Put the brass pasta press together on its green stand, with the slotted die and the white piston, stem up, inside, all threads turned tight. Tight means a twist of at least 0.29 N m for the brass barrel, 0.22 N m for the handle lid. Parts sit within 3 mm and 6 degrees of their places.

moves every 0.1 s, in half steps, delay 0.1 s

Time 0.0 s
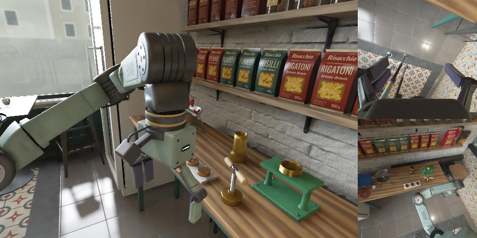C520 R495567323500600500573500432120e453528400

hold
B503499499
B511498498
B523496496
B535494494
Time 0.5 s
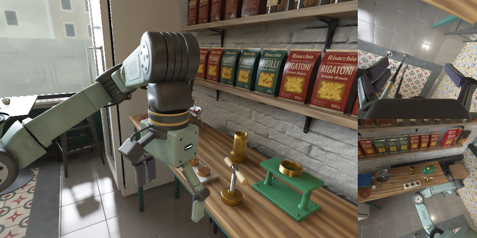C520 R497566324501600500573500431120e454528401

B545491492
B553489490
B559488489
B563488488
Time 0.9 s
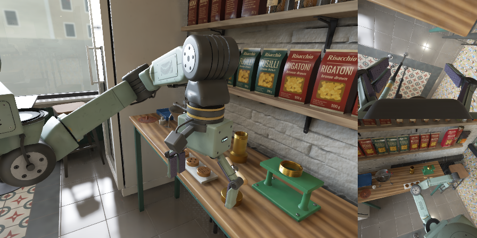C520 R514567333500600500571500430120e471528409

B567487488
B568487487
B564487488
B560488488
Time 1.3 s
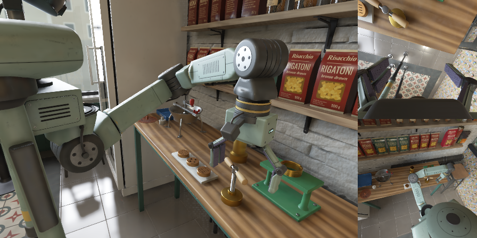C520 R536567342500600500569500427120e497528421

B555489490
B548491491
B538493493
B526495495
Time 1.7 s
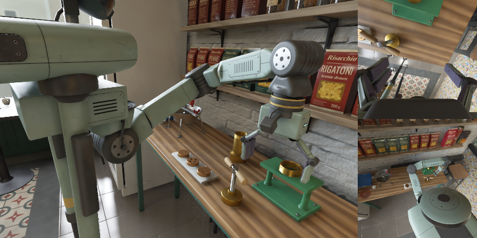C520 R558567351500600500566500425120e521528430

B516497497
hold
hold
hold
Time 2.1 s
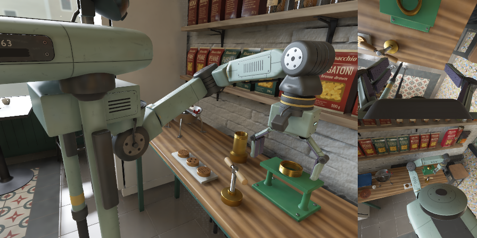C520 R563567353500600500566500425120e528528433

hold
hold
hold
hold
R500498500
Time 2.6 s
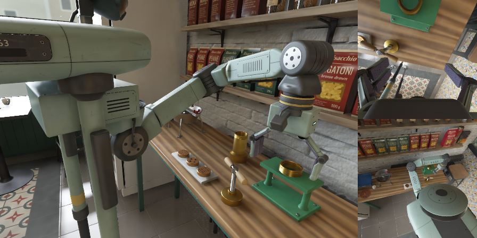C520 R563567353500600500566500425120e528528433

R500486500e500486500
R500468500e500468500
R500460500e500458500
R500462500e500462500
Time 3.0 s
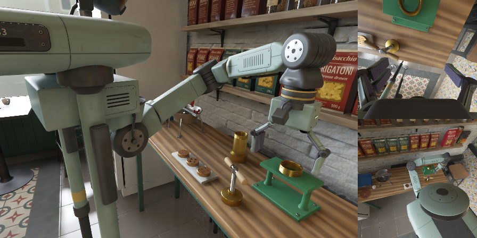C520 R563562353500600500566500425120e528525433

R500476500e500474500
hold
hold
hold
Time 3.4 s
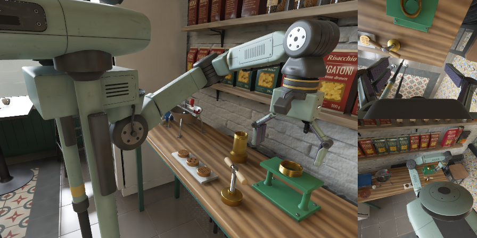C520 R563558353500600500566500425120e528520433

R500498500
hold
R498498505500500500460
R492498513500496500460
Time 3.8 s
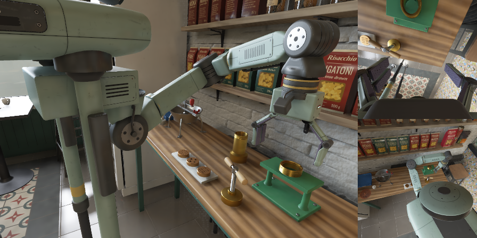C520 R563558353500600500566500425120e528520433

R480502528500492500460
R467506550500486500460
R454514569501478502465
R445520585501472502500
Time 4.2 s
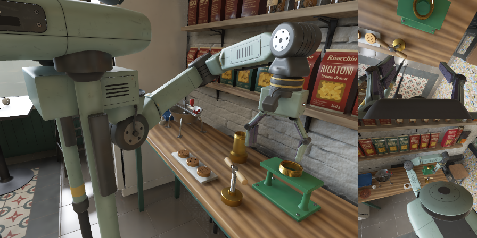C520 R557559361501600500571499430096e524520439

R439528593500466500500
R437534594500460500500
R439540591501458502500
R439548591501456502500
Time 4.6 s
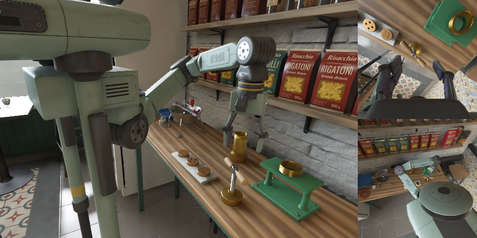C520 R545565380501600500587499451074e507523456

R443554586501458502500
R444562583501458502500
R449572577501458502500
R454584569501460502500
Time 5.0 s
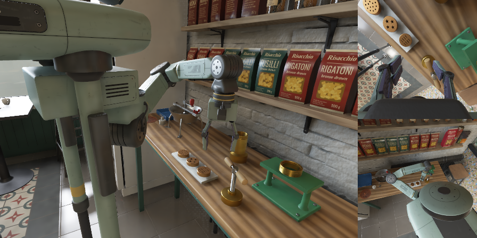C520 R533577397501600500598499480074e485531469

R465588552501466502500
R478584533500474500500
R486570520502482499500
R493546509502490499500
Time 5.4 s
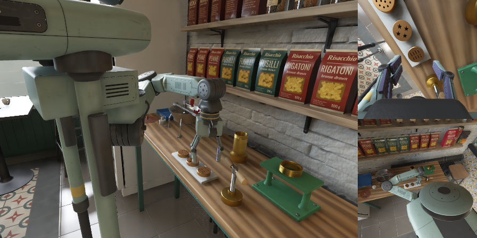C520 R526595407500600499600500503074e468541475

R499526503500494500500
hold
R500502500
hold
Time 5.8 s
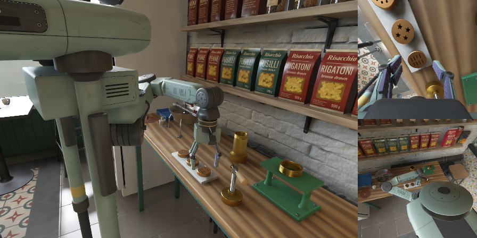C520 R525600408500600499600500507074e466543476

hold
R501510502503500501500
R501520502
R500526500
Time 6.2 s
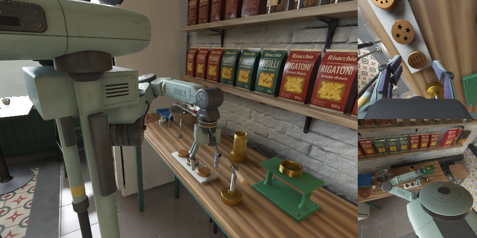C520 R525602408500600501600500507074e466543476

R500524500
R498514501
hold
R500500500
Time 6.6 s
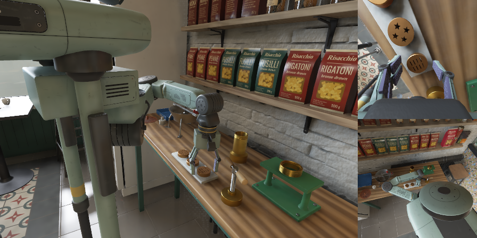C520 R525606408500600501600500507074e467545476

R500500500500500500468
hold
hold
hold
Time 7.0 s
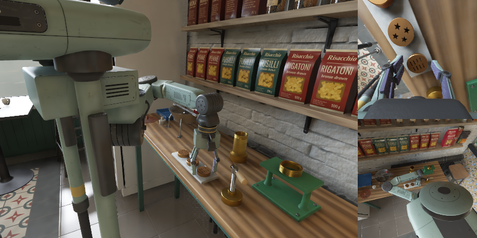C520 R525606408500600501600500507063e466545476

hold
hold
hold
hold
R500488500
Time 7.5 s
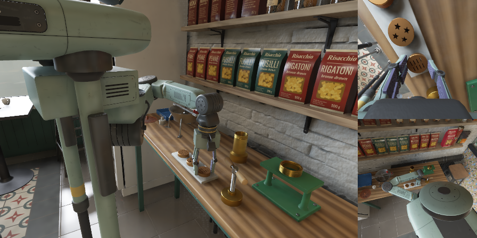C520 R525606408500600501600500507049e466545476

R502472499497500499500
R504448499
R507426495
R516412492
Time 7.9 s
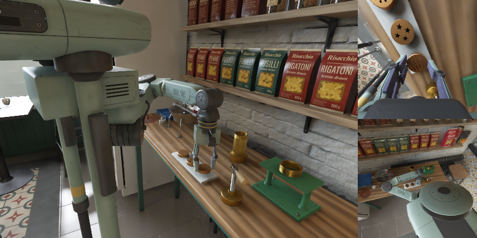C520 R526600408500600500600500507049e465543476

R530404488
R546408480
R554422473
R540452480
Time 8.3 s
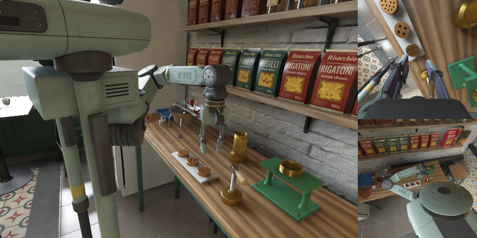C520 R531581406500600500600500507042e472533473

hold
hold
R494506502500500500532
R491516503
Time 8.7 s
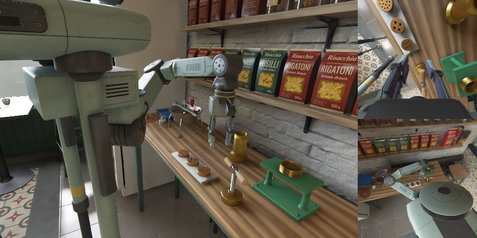C520 R536575403500600500600500507042e478529471

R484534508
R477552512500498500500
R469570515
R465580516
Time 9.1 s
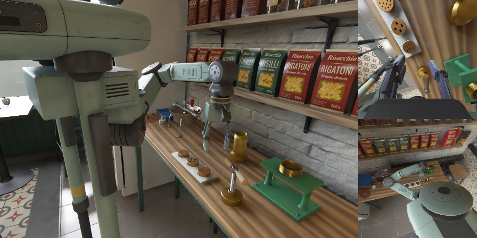C520 R533581405500600500600500507062e474532472

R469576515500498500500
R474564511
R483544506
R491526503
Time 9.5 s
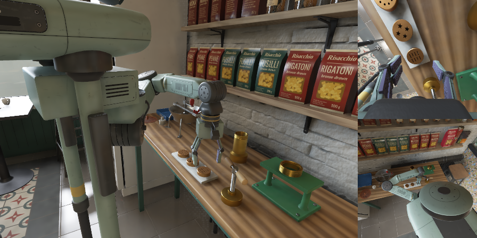C520 R526597408500600500600500508074e467541475

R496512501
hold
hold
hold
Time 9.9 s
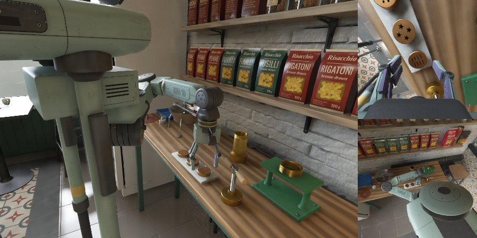C520 R525601408500600500600500508074e465543476

R501508502
R503520501
R503524501
R500522500
R498514501502500499500
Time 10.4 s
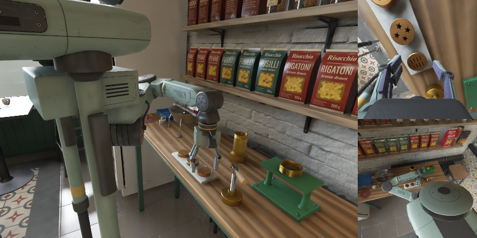C520 R526604408500600500600500508074e466544476

hold
hold
R500498500500500500463
hold
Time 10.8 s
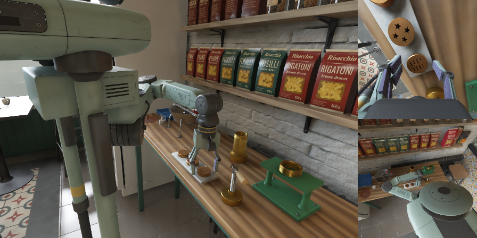C520 R525606408500600501600500508074e466545476

hold
hold
hold
hold
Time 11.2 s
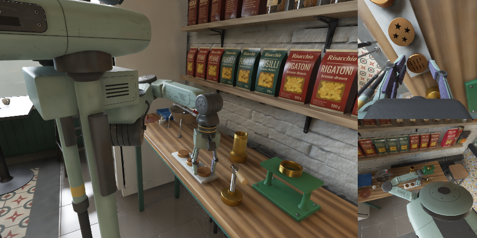C520 R525605408500600500600500508056e466544476

hold
hold
hold
hold
R500490500
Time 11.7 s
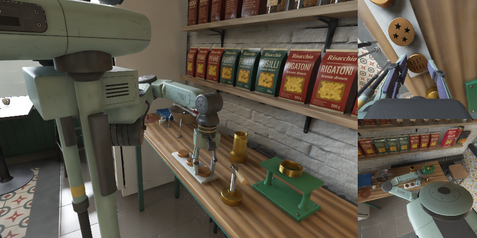C520 R525605408500600500600500508049e466544476

R501474497498500501500
R504448499
R508424497
R516408492
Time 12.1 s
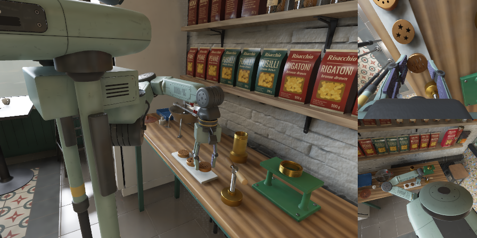C520 R526598408500600500600500508049e466542476

R529402486
R546408480
R560416473
R575434465
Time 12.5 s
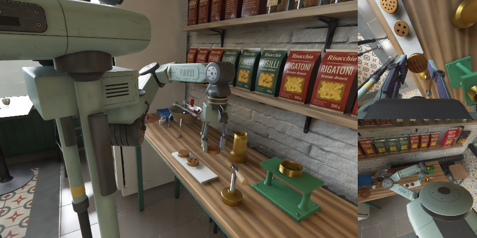C520 R533578405500600500600500508049e472532473

R585450460
R593466457
R595482456501498497500
R597496456
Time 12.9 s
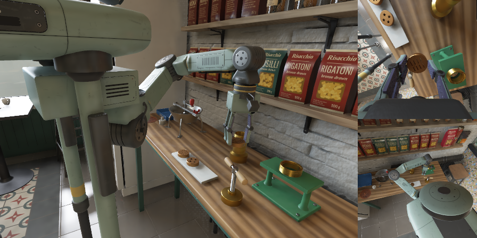C520 R549569397499600500600501508049e491523464

R597506456
R599514455499500498500
R595522456
R586526462
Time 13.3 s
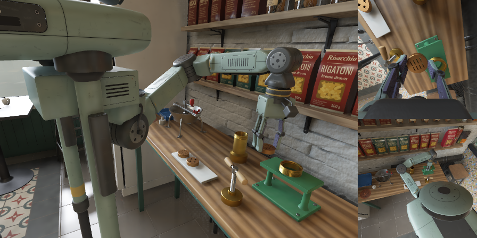C520 R569569388499600500600501509049e509521453

R575526467
R553522477
R533516486
R515510495
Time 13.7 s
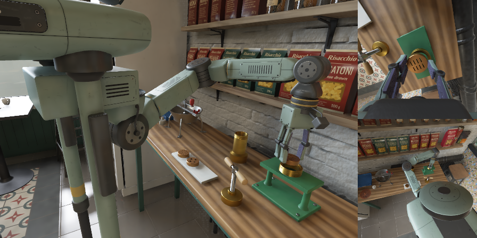C520 R585575381499600500600501509049e521524444

hold
hold
hold
hold
R501500502
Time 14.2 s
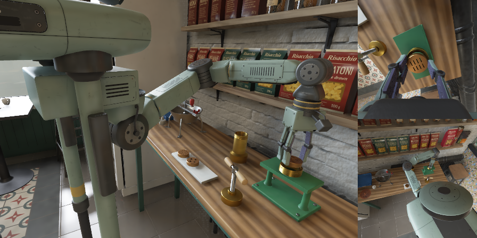C520 R587576380500600500600500509049e523525443

R501504504
R501506504
R501510502
R500510500
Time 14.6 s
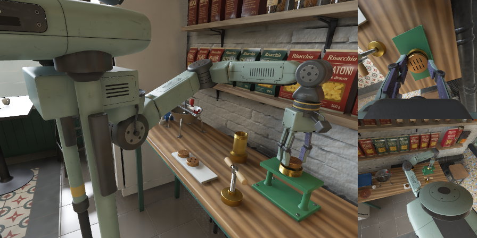C520 R587576381500600500600500509049e523525444

R498510501
R498510501
R500510500
R500512500
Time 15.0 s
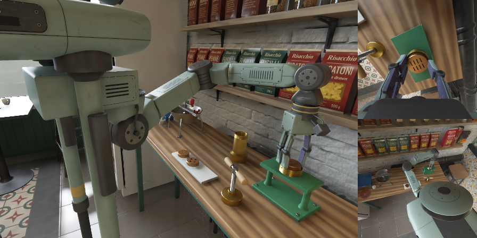C520 R587579381500600500600500509049e523526444

R500500500
hold
hold
hold
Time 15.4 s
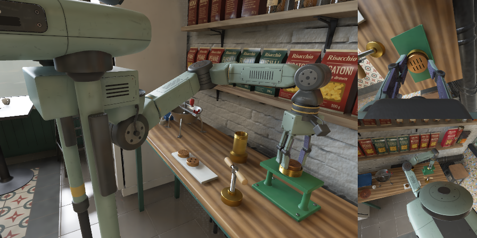C520 R587579381500600500600500509049e523526444

hold
hold
R500500500500500500514
hold
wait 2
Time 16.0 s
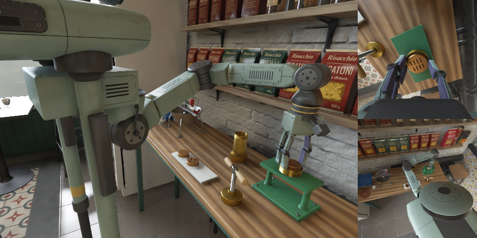C520 R587579381500600500600500509056e523526444

hold
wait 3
R500488500
R501472502503500501500
R496448506
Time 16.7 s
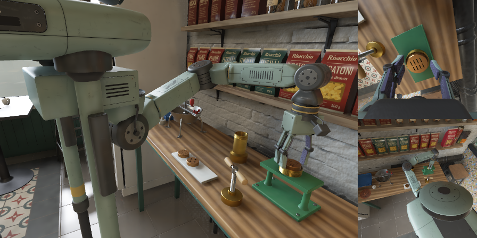C520 R587578381500600500600500509063e523526444

R490428514500500500483
R476412536
R463406557500502500500
R450416575
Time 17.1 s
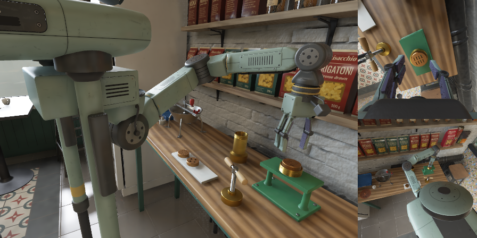C520 R584564384500600500600500509056e519520444

R442432584500502500500
R435446594501502502500
R432456598501504502500
R429464601
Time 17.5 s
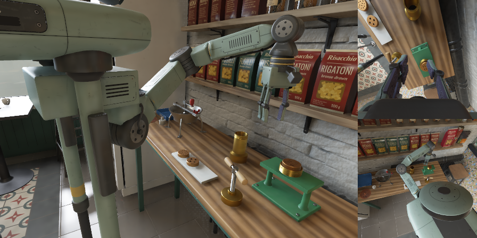C520 R573548401501600500600499508046e504515453

R430472603501502502500
R427478608501502502500
R429484605501504502500
R427488608501504502500e399504527
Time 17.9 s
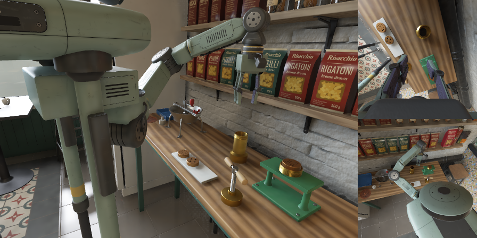C520 R560542420501600500600499506046e485517463

R427492606501504502500e398498517
R427494606e400500511
R429498605501502502500e404500504
R429502605501504502500e408498496
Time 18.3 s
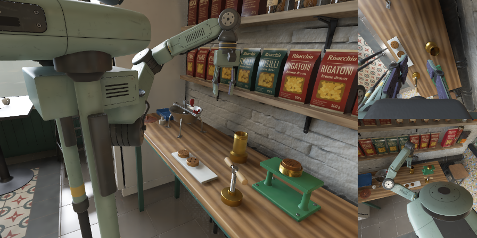C520 R544540442500600500600500503046e464518468

R427506606e410496491
R427508606500504500500e421506493
R429510605e425500486
R429516605e436504486
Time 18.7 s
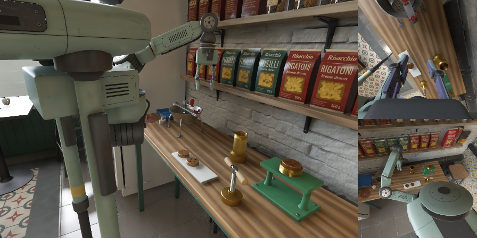C520 R527540467500600500600500500046e446518467

R427516606503502501500e445510489
R429522605503504501500e453504487
R431524605501504502500e460504489
R432528602e469516496
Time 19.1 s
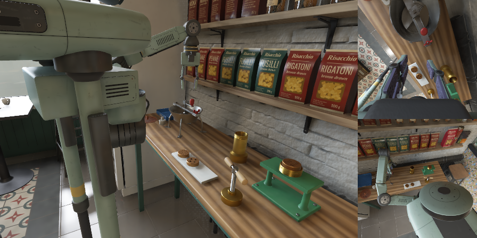C520 R513543487500600500600500498046e433520464

R432532602502502499500
R432540602502504499500
R433544600e487510498
R435552599e491506499
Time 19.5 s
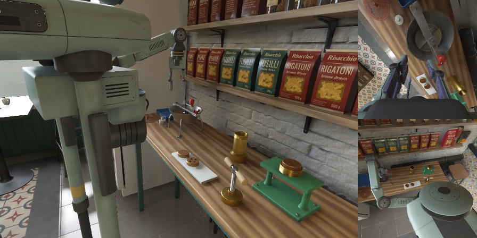C520 R497550511500600500600500496046e428525464

R437556594503502501500
R444570587
R449584579502502499500
R464598561502502499500
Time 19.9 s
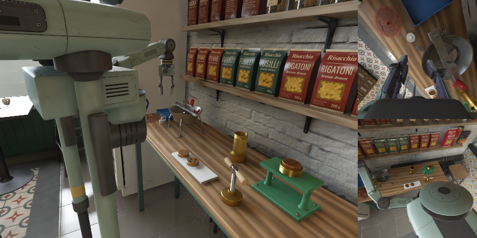C520 R483563531500600499600500494046e427529466

R477608542503502501500
R491606522
R498592507
R502564499
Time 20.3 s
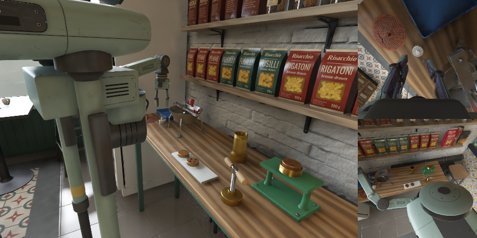C520 R476581540500600500600500493046e425540468

R502540499
R502518499
hold
hold
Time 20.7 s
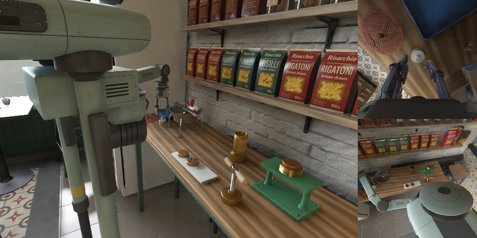C520 R476593540500600500600500493046e423544468

hold
R501506502
R501516502497500499500
R501530502
R501536502500500500500
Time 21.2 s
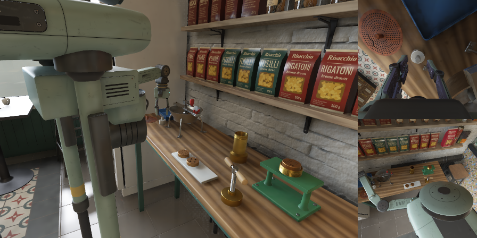C520 R477595540500600500600500493046e424545468

R503532501
R501522502
R500512500
hold
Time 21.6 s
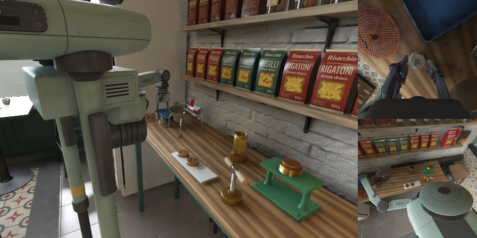C520 R477601541500600500600500493046e423548469

hold
R500500500500500500461
hold
hold
